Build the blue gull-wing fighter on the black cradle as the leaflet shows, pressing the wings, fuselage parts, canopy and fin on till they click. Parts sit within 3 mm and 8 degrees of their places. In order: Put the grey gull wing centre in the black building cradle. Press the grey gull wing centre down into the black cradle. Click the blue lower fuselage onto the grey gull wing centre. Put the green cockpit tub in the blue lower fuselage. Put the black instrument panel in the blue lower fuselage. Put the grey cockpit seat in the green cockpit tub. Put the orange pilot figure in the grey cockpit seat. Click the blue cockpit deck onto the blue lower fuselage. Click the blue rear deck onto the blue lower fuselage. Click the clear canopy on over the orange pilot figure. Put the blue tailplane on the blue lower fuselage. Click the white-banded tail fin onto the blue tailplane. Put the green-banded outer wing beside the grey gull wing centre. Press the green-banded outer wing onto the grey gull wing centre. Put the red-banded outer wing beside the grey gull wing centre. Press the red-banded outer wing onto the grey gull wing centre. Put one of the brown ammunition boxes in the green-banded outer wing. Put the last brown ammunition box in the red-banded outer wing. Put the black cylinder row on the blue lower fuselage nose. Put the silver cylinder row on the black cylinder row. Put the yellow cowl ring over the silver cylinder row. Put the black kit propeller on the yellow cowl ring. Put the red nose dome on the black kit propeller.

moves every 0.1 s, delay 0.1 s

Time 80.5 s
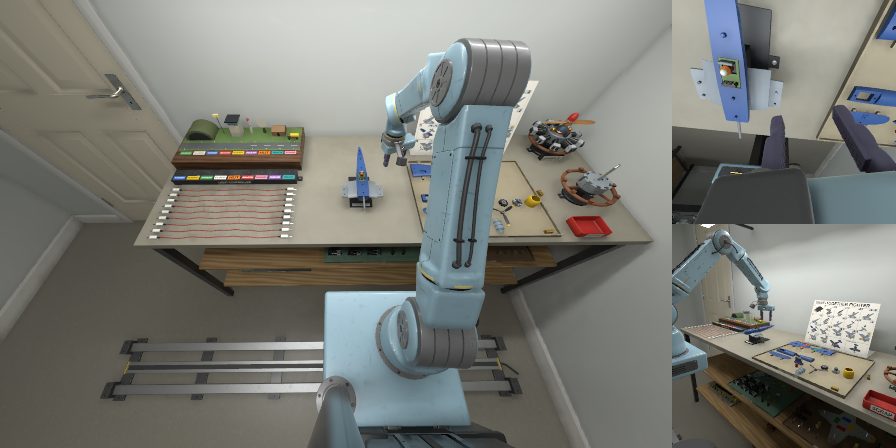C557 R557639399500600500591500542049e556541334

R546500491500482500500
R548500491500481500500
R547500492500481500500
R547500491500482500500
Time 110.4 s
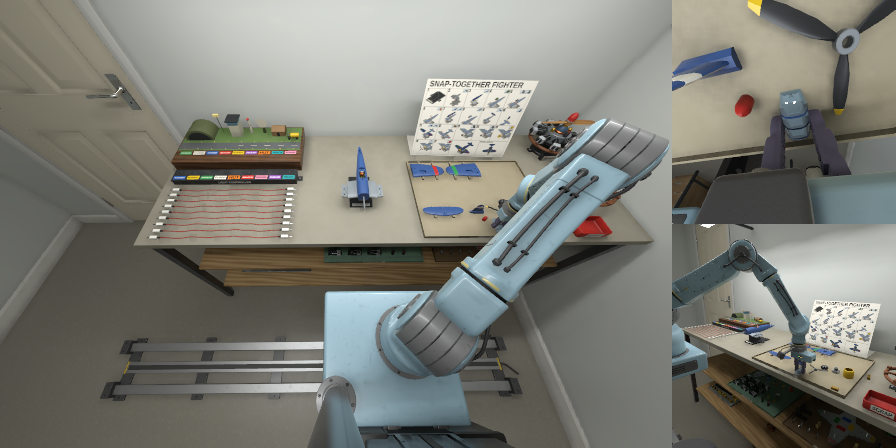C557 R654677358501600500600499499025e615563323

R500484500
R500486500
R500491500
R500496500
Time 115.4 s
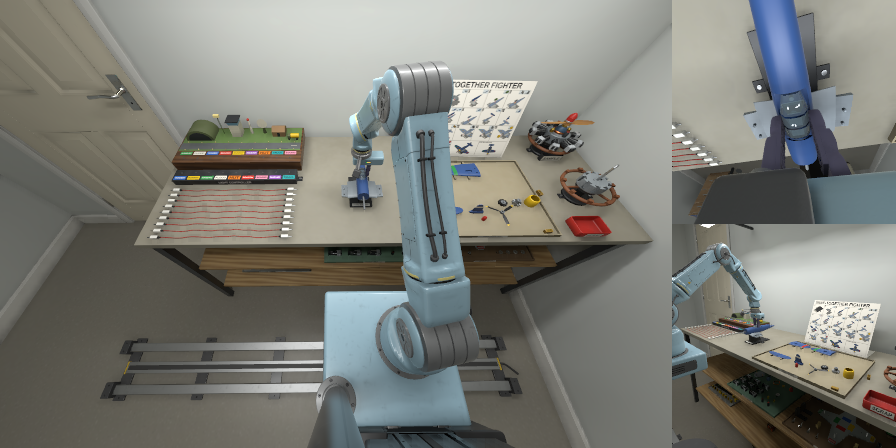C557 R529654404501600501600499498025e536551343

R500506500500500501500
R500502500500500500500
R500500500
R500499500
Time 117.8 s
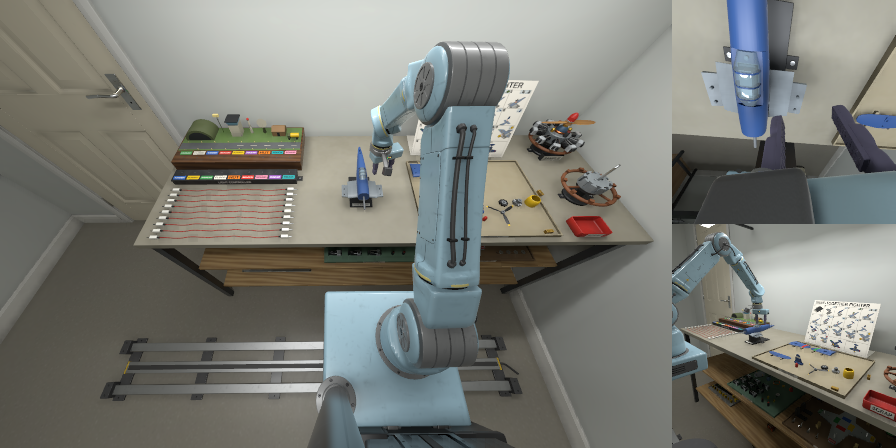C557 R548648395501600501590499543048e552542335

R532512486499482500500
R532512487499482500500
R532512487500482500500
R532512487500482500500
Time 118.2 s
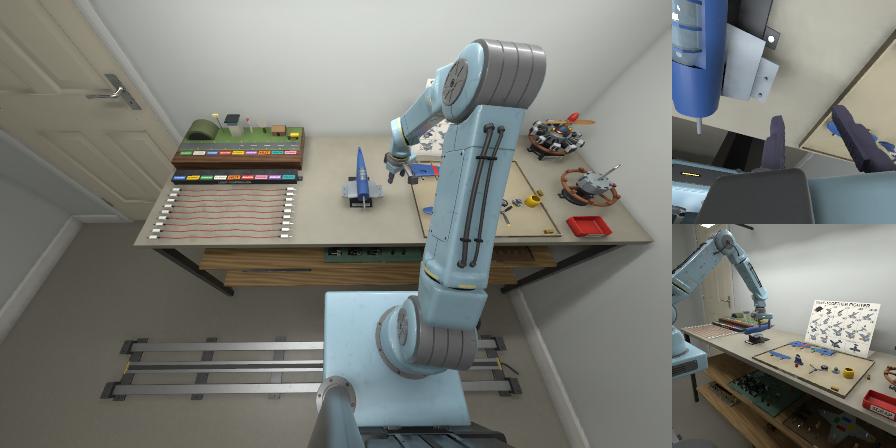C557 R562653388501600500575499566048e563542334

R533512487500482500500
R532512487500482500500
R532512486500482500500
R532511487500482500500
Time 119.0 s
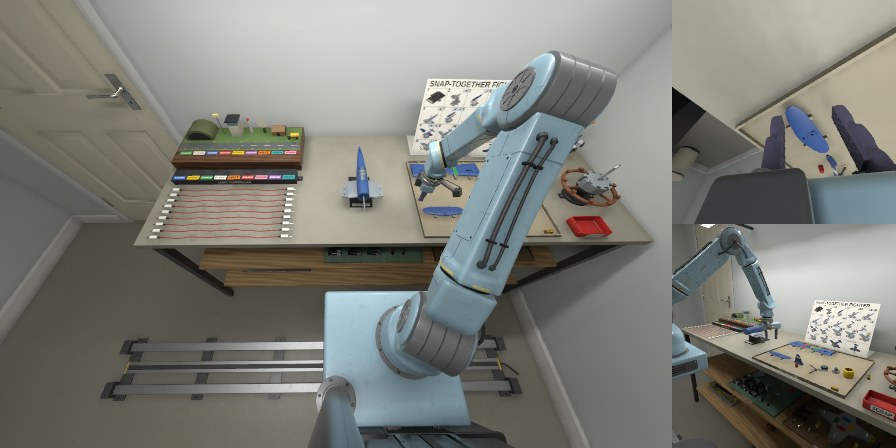C557 R588663377501600500532500595048e586546330

R532513487500483500500
R529513488500484500500
R525512490500486500500
R518512492500491500500
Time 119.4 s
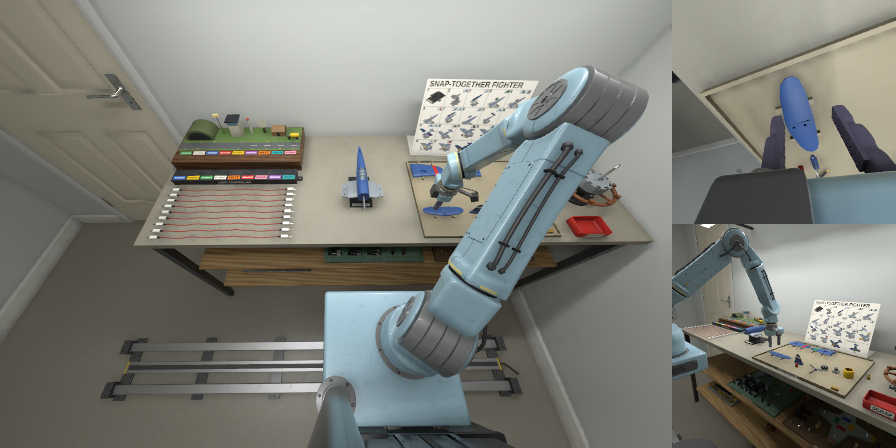C557 R601668371501600500507500600048e597550327

R511511495500496500500
R505507498
R502503500500499500500
R500501500
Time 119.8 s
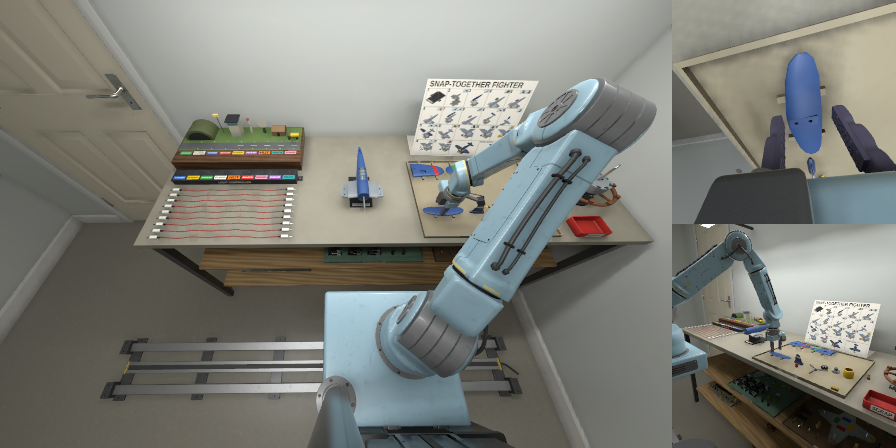C557 R605672370501600500500500600048e599552328

hold
R500500500
hold
R500501500
R500507500
R500512500499501500500
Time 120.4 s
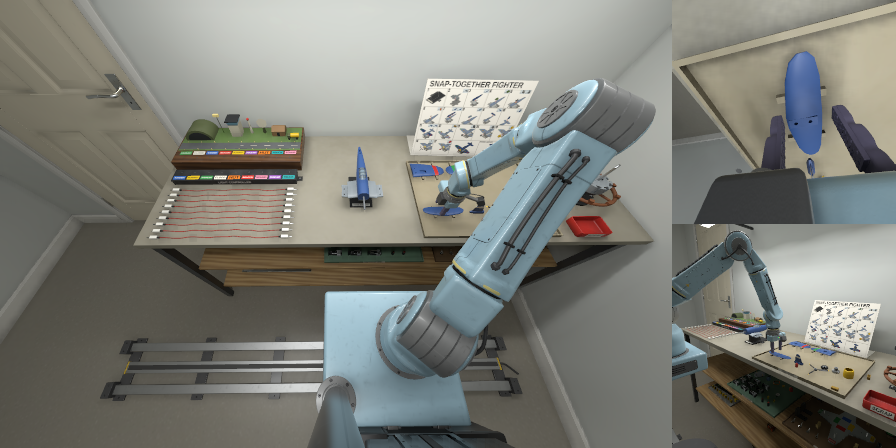C557 R605673370501600500500500600048e600553328

R500513501
R500510501
R500505500
hold
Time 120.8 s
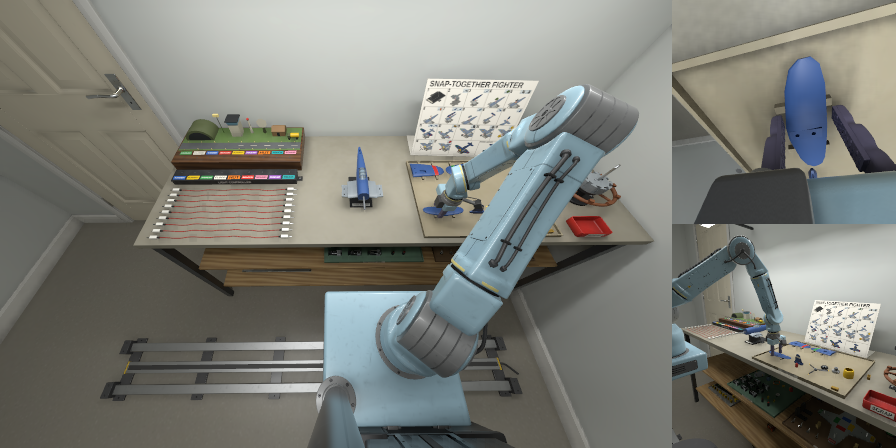C557 R605678370501600499501501600048e600556331

hold
R500500500501500500460
R500500500500500500460
R500500500500500500460
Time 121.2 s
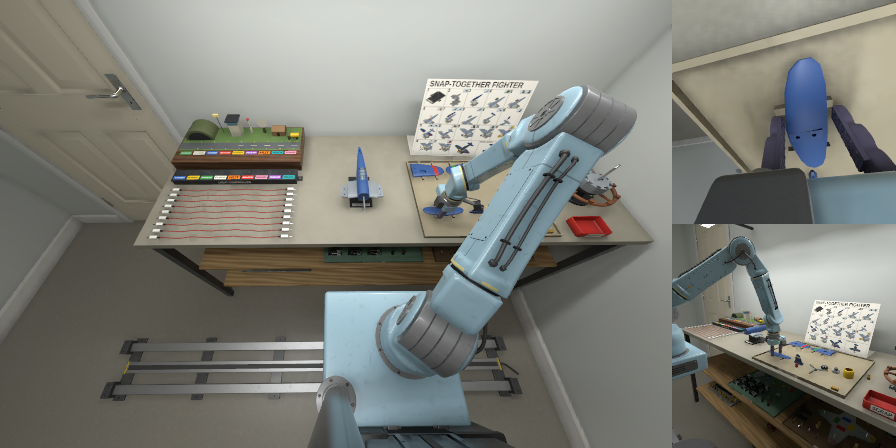C557 R605678370501600500501500600043e600556331

R500500500500500500490
R500500500500500500490
R500500500500500500490
hold
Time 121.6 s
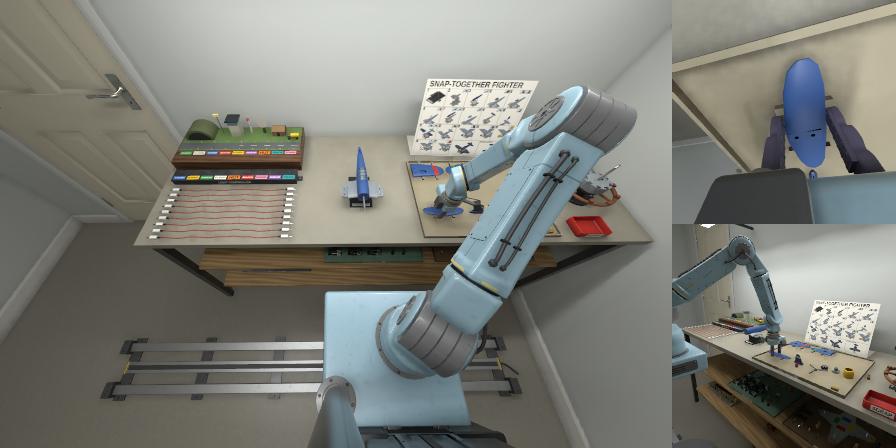C557 R605678370501600500501500600042e600556331

R500497500
R500492500
R500487500
R500484500
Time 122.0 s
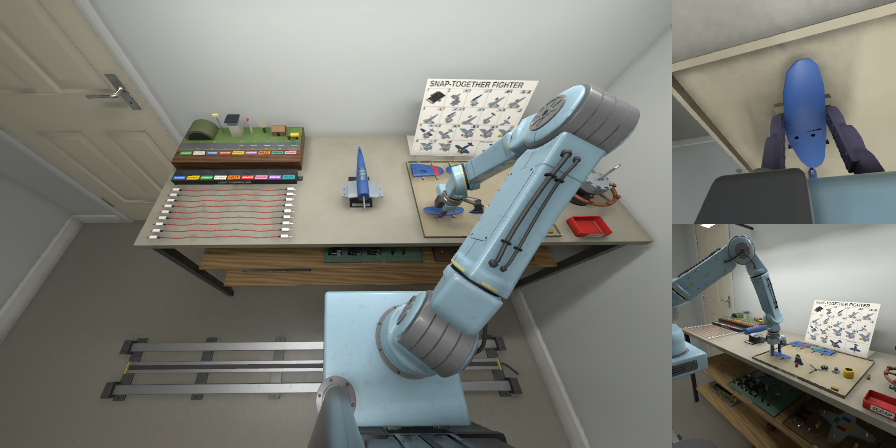C557 R605674370501600500501500600042e599554329

R500486500
R501491500
R500496500
hold
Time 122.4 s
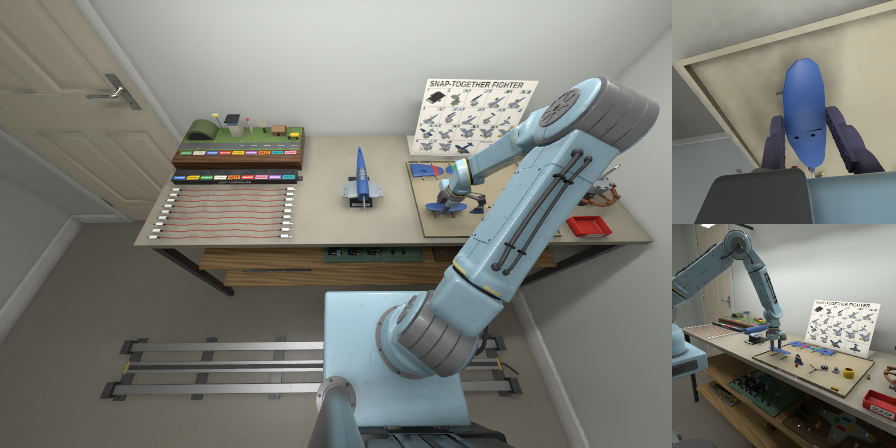C557 R605670370501600500501500600042e599551327

hold
hold
R495495505
R488489510
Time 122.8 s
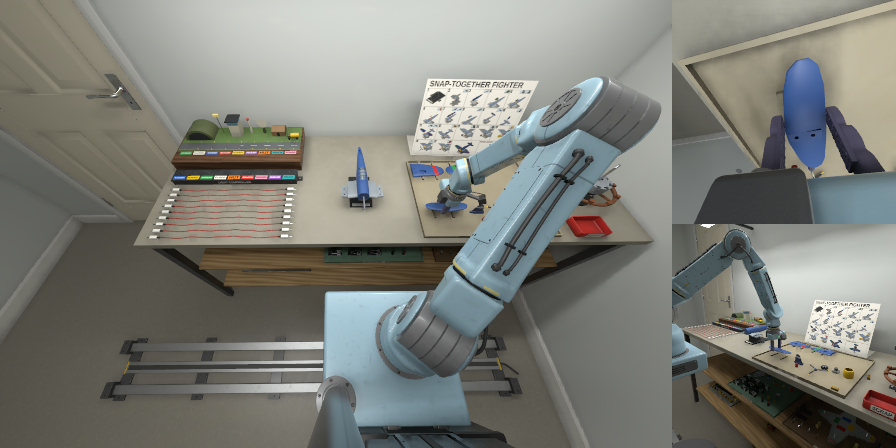C557 R604670370501600500501500600042e598551327

R478481516
R471474522
R467471526
R466472527
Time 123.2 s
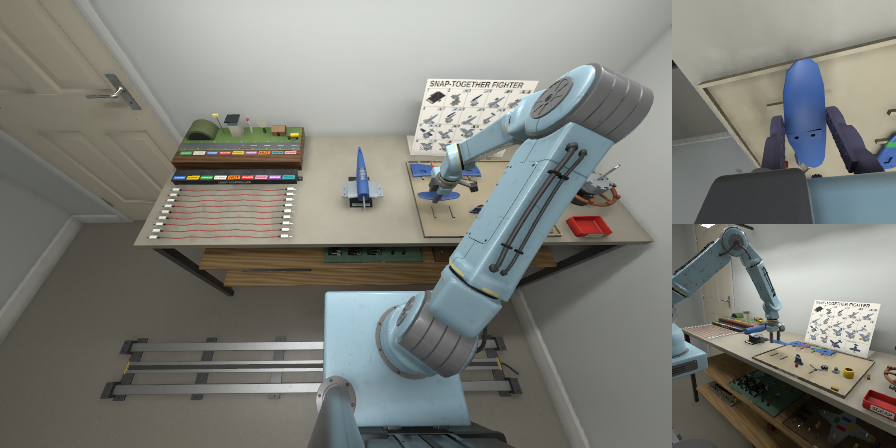C557 R591658381501600500501500600042e590546328

R464475528
R462479529
R460485531
R460491531
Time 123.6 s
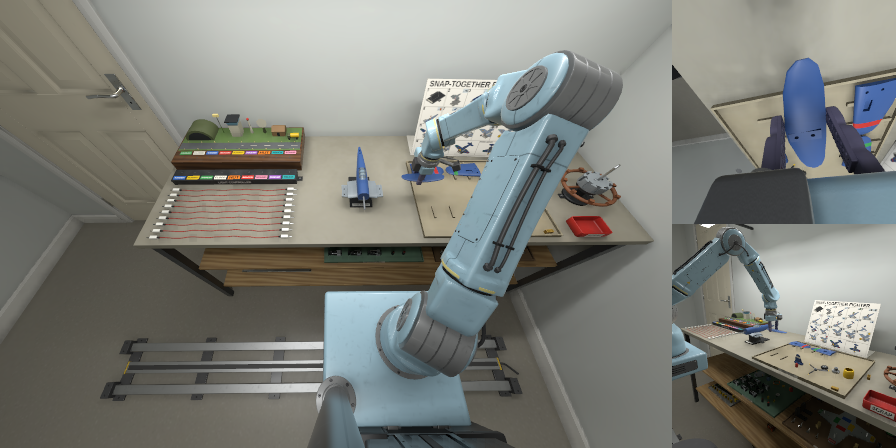C557 R577650392501600500501500600042e580545332

R459496532
R459499531
R458500532
R459501532
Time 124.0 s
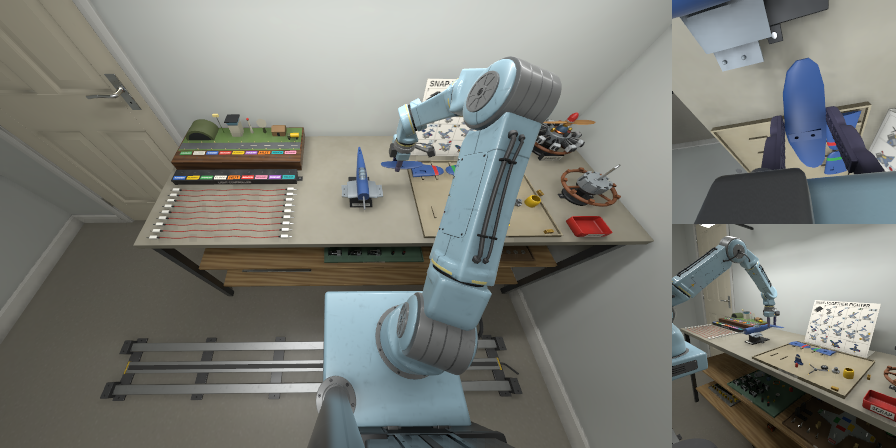C557 R559649407501600500501500600042e570552342

R459501532
R459500531
R459500531
R459501531
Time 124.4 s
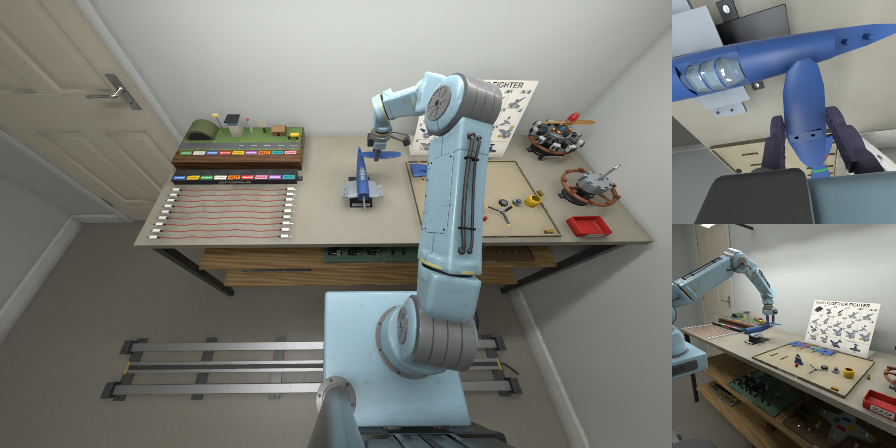C557 R539649423501600500501500600042e558562351

R463501529
R468502525
R479507516
R489512508
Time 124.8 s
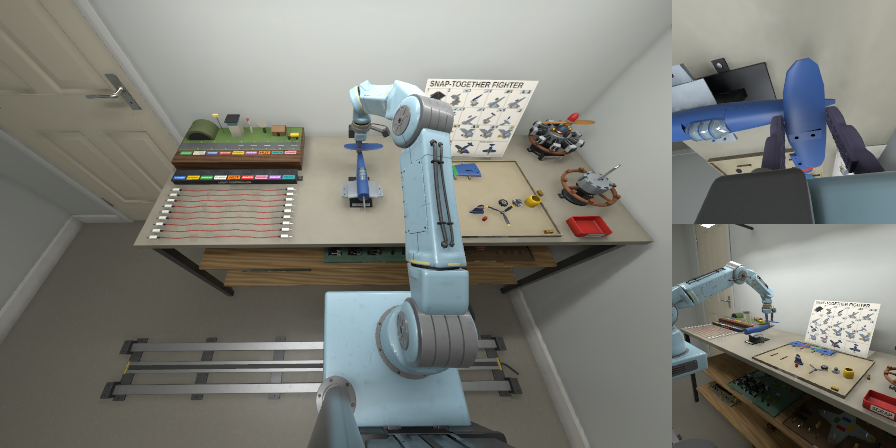C557 R527651432501600500500500600042e548574358

R497509503
hold
R500501500501501500500
hold
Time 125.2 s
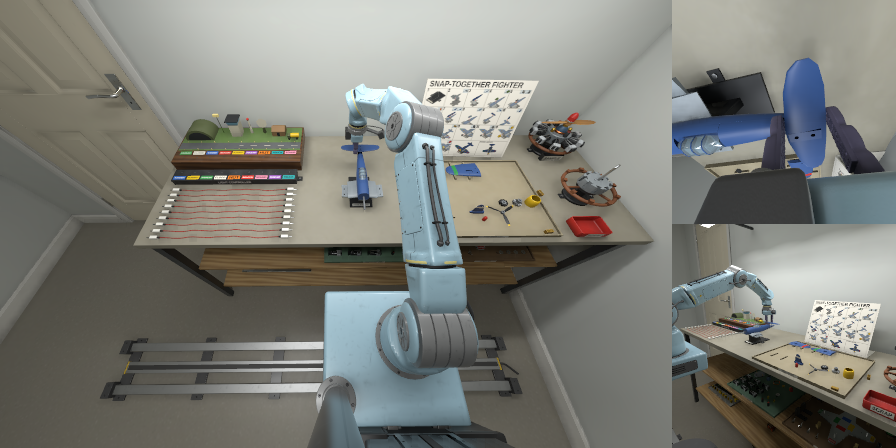C557 R526653433501600500501500600042e547576358

R500500500500500500500
hold
hold
R500504499
R500507499
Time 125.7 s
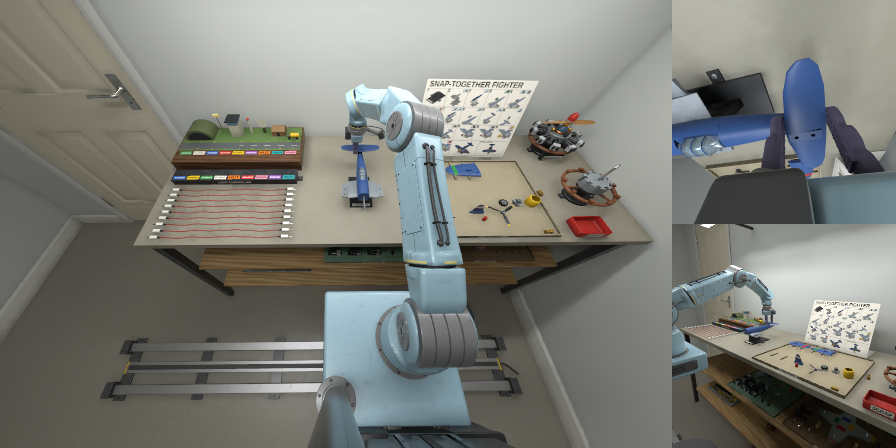C557 R526653433501600500501500600042e547576359

R500509500
R500508500
R500507500
R500506500
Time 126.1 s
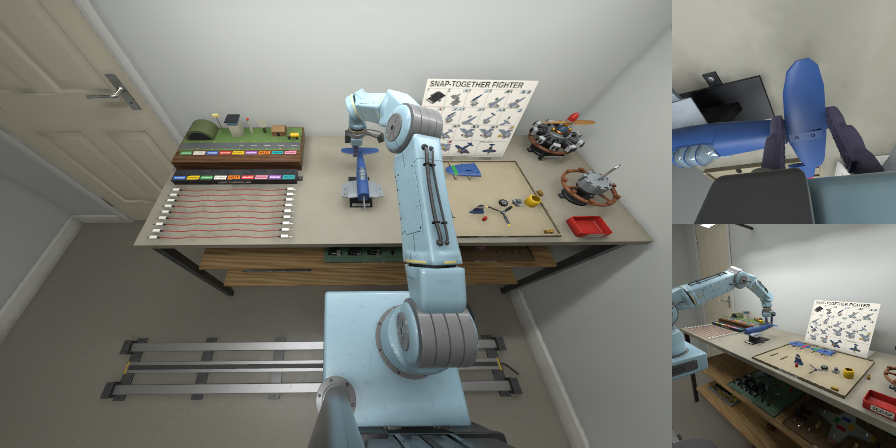C557 R526657432501600500501500600042e547577359

hold
R500501500
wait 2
R500501499
R500501499500500501510
R500501499500500501505
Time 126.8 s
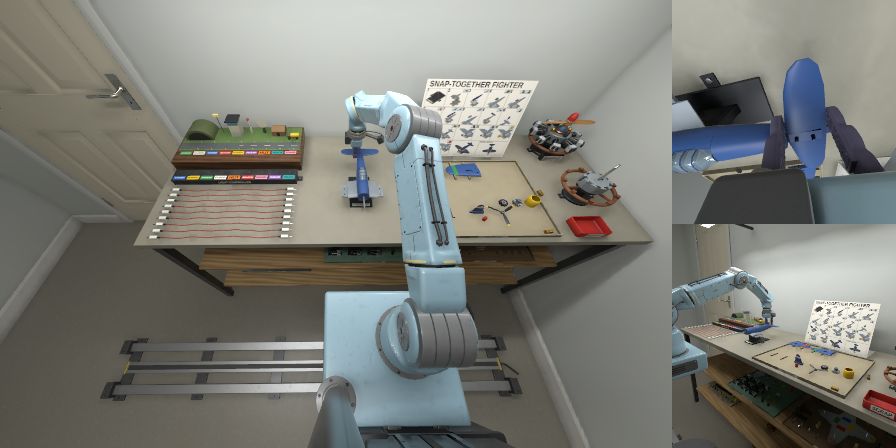C557 R526658432501600501501499600042e547578359

hold
hold
hold
hold
R500493500
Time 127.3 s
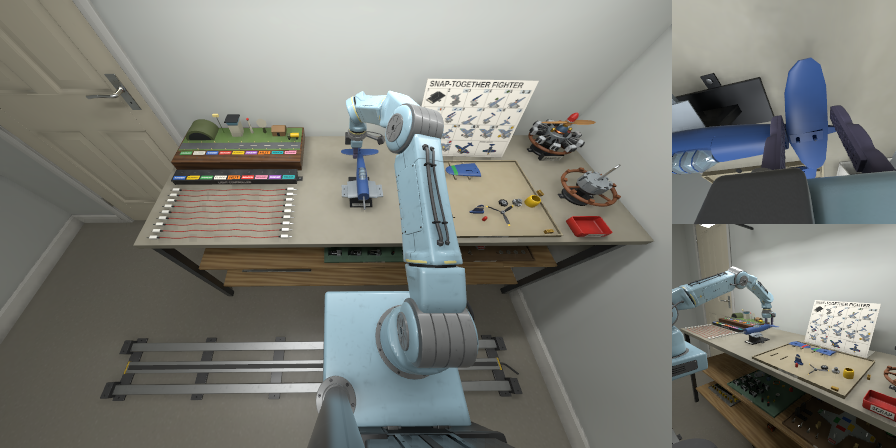C557 R527658432500600500501500600047e547577359

R501485500
R503476498
R508473496500500500466
R523480489
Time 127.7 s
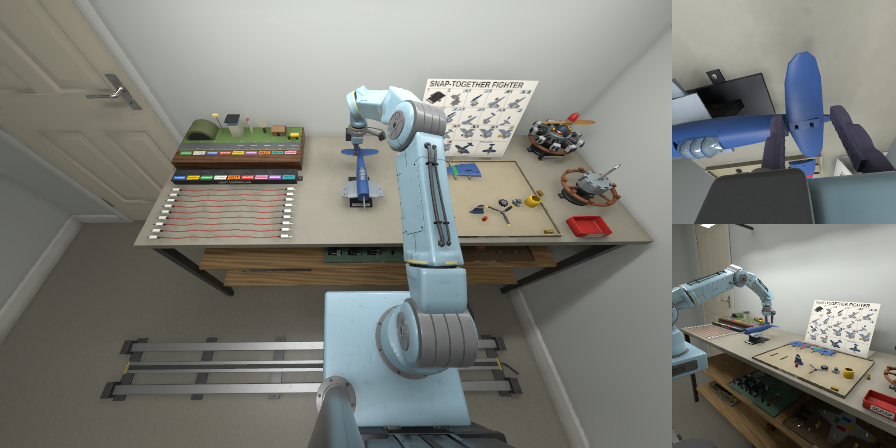C557 R527651431500600501501499600047e548572357

R538491482
R546499479
R547504477
R548507477
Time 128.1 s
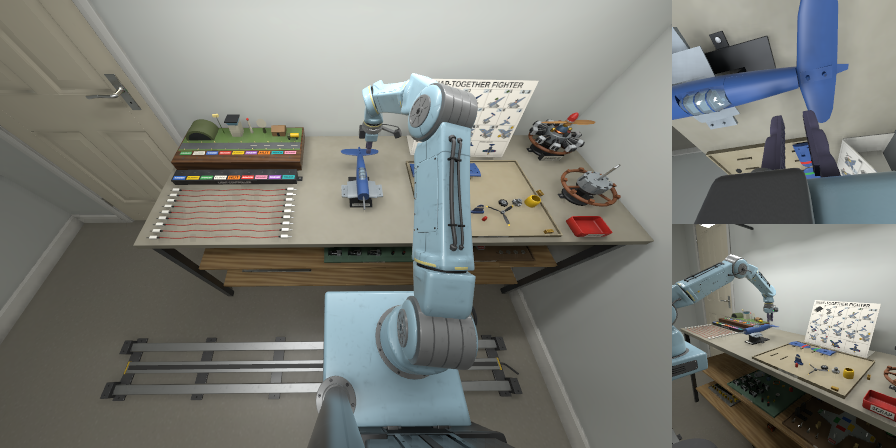C557 R546648422500600501501499600013e561561350

R549507477
R548506477499499500500
R548506477
R549506477
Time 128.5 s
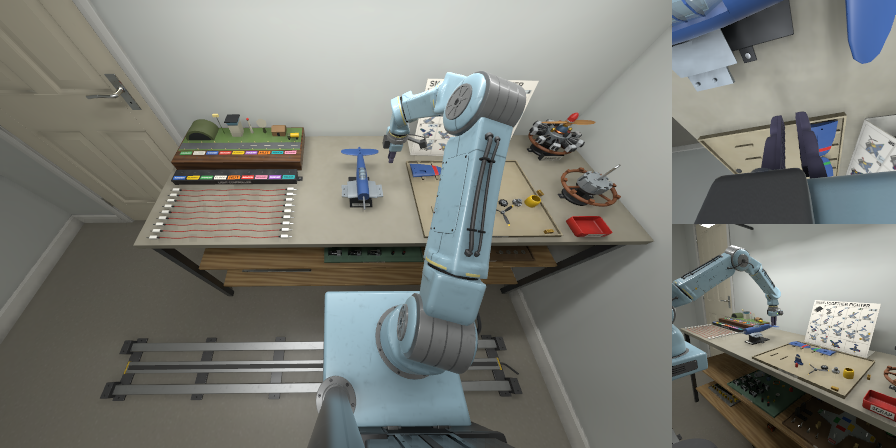C557 R567651412500600500501500600013e574556344

R548507477
R548507477
R548506477
R548506477
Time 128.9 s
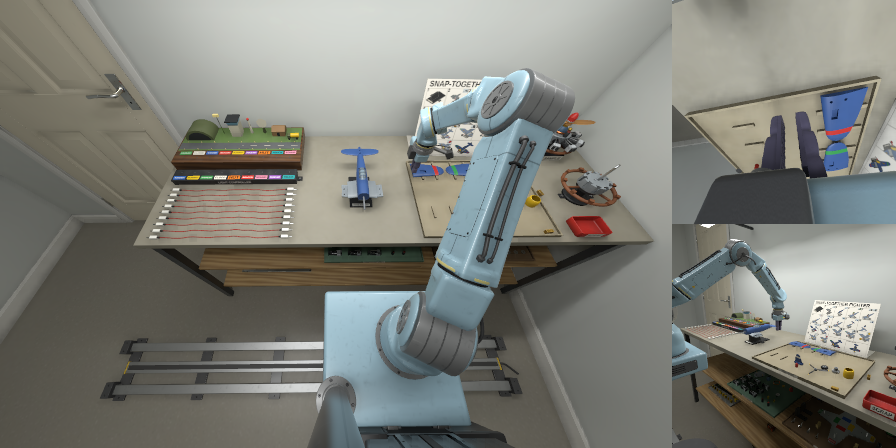C557 R585653402500600500500500600013e586553337

R548507477
R549507477500500499500
R548507477
R548506477
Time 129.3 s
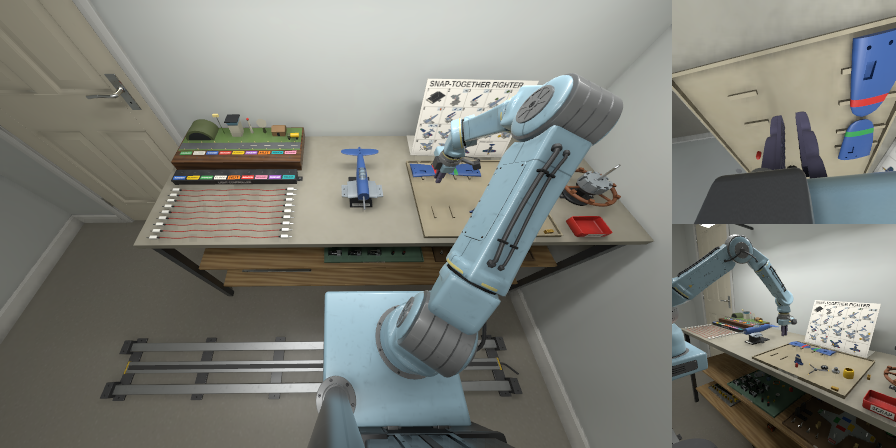C557 R606656392501600500500500600013e597553330

R549507477
R548507477
R547507477
R545507479
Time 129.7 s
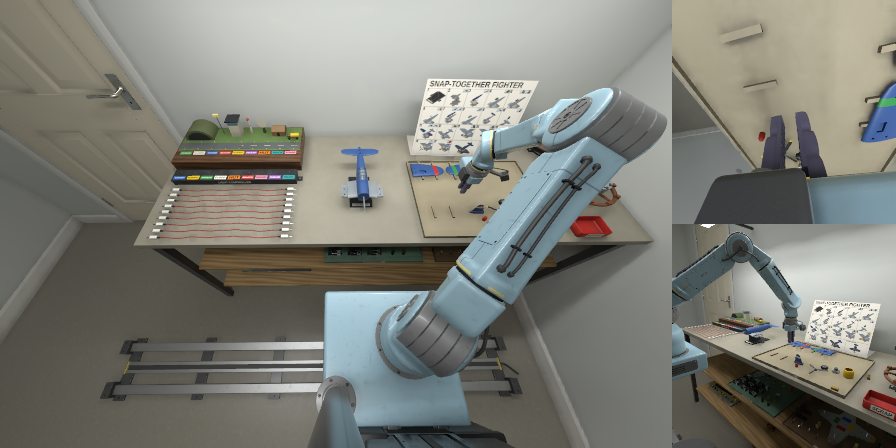C557 R627659381501600500500500600013e608555323

R539508482
R527510487
R517509492
R507506497
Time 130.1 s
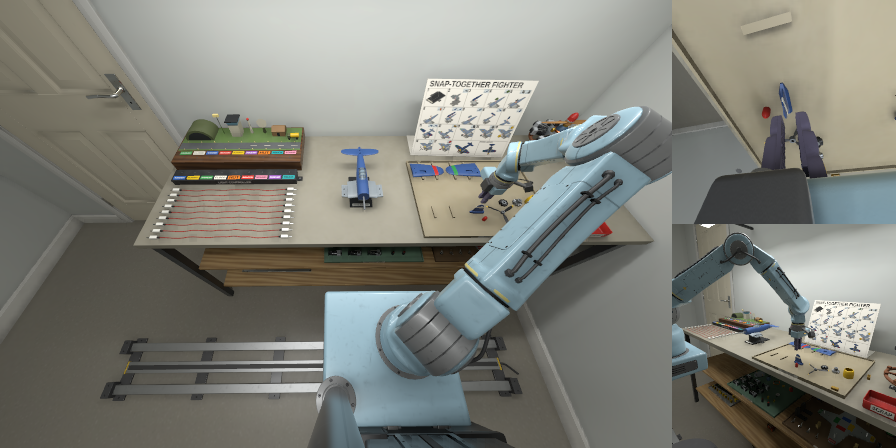C557 R642663374501600499500501600013e615559319

R502504499
hold
hold
hold
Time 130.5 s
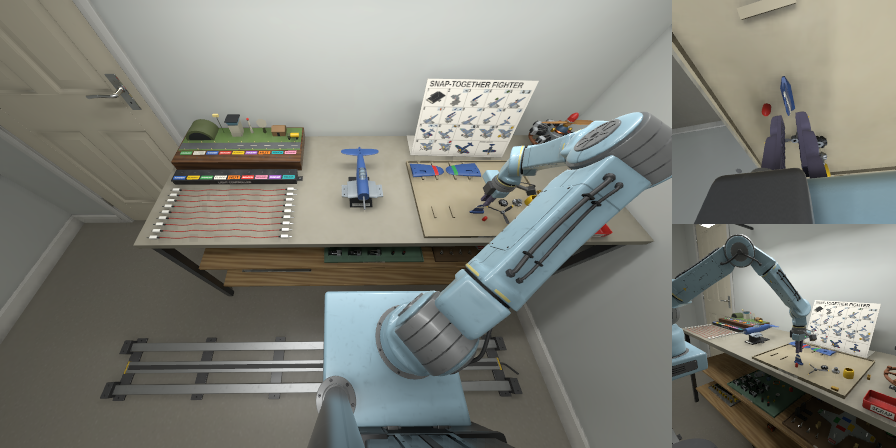C557 R643664374501600499500501600013e616560319

R500506500
R500512500
R499516500
R499517501
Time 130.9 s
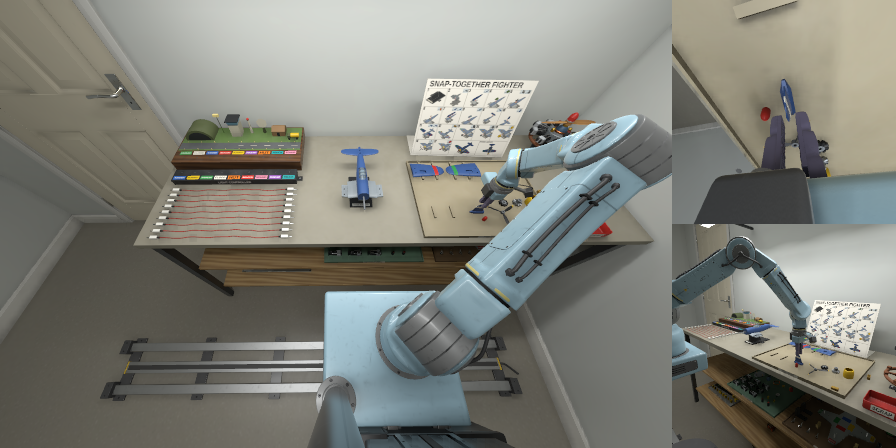C557 R642669374501600499500501600013e617562320

R500514500
R501508500
R500504500
hold
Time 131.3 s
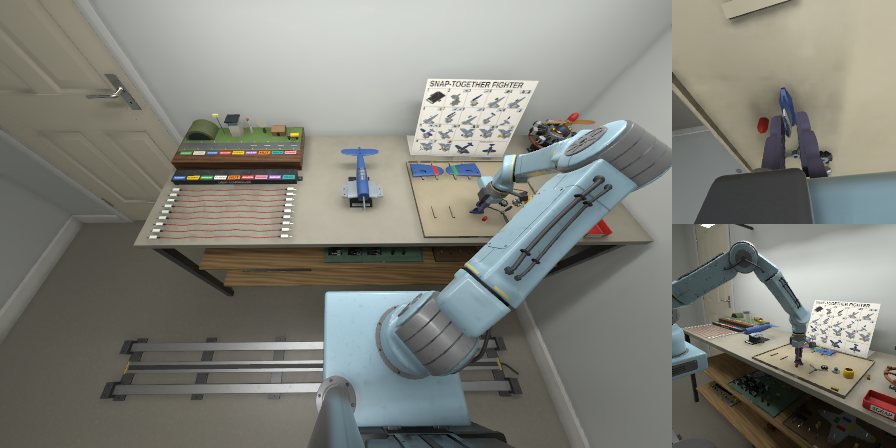C557 R642673374501600499500501600013e618565322

R500500500
R500499499501500500487
hold
R500500500
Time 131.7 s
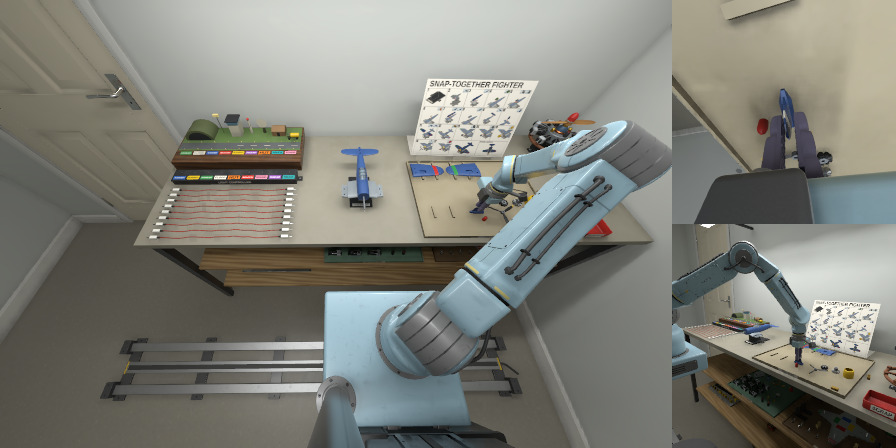C557 R642673374501600500500500600005e618565321

hold
hold
hold
hold
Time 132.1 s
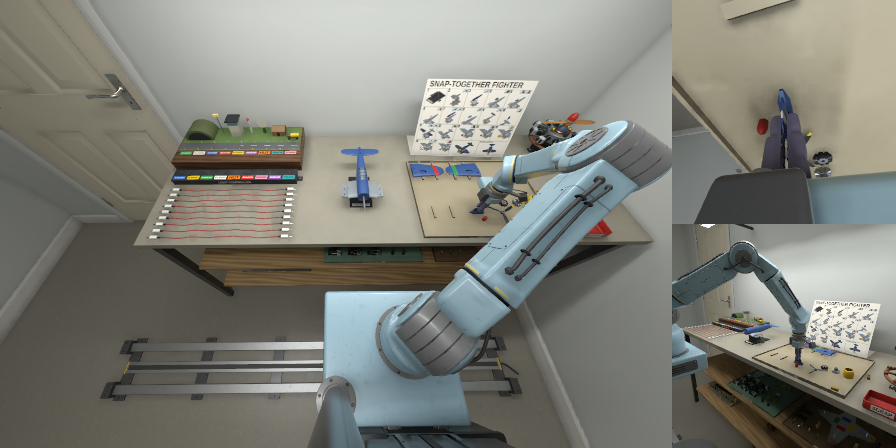C557 R642673374501600500500500600003e618565321

R500496500
R500492500
R500487500
R500484500
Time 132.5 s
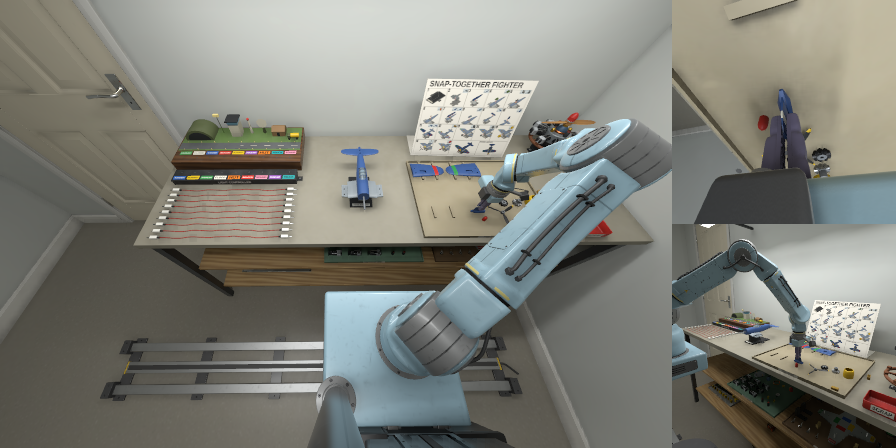C557 R642670374501600500500500600003e617563320

R500486500
R500491500
R500496500
hold
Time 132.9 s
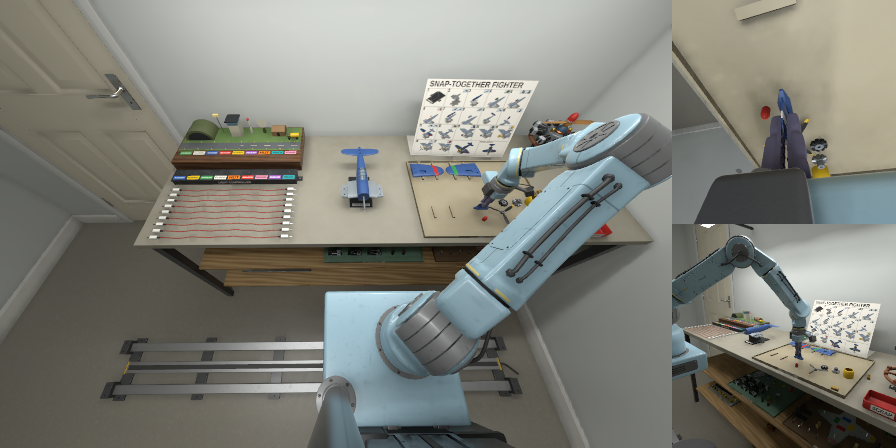C557 R642665374501600500500500600003e616560319

hold
hold
R493499504500502500500
R484497510500506500500
R471494517499511500500
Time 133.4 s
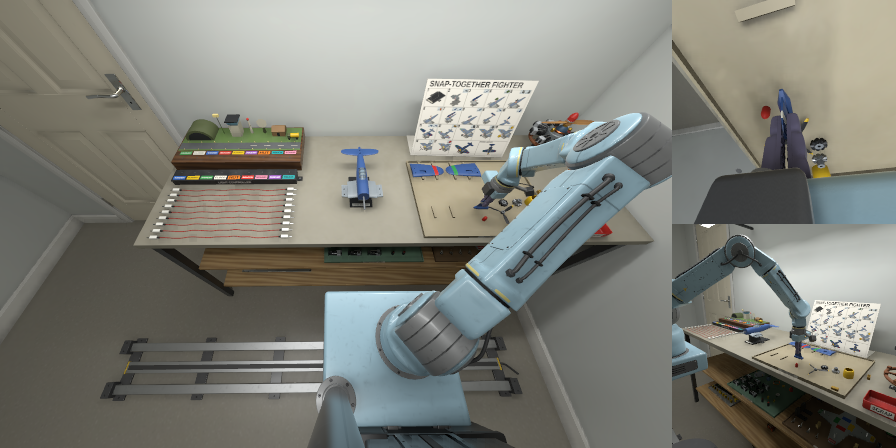C557 R639665376501600500505500600003e614559321

R462492521499516500500
R456491524500518500500
R455491525500518500500
R456491524500518500500
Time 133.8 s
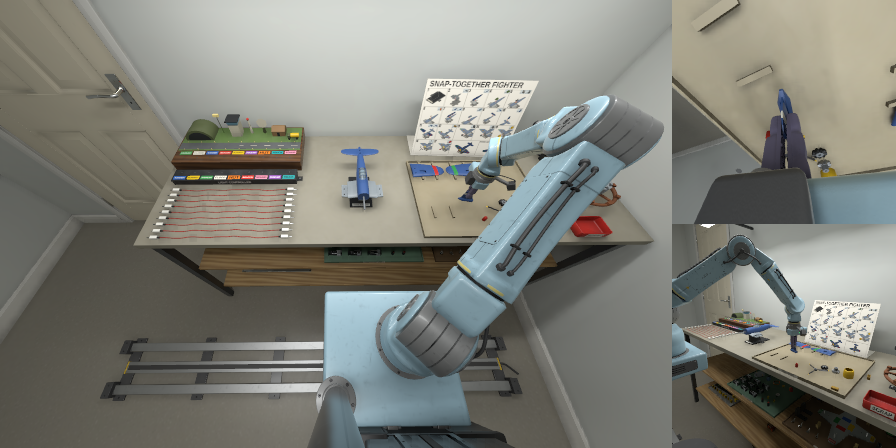C557 R624661385501600500526500596003e602556329

R454491525500519501500
R454491526500519500500
R455491525500518500500
R455491525500518500500
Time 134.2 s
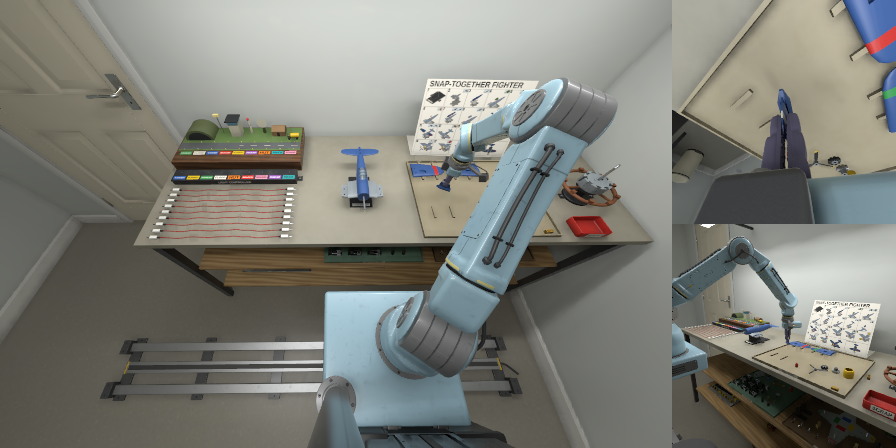C557 R602657397500600500555500583003e588554337

R456491525500518500500
R455491526500519500500
R456492524500518500500
R455491524500518501500
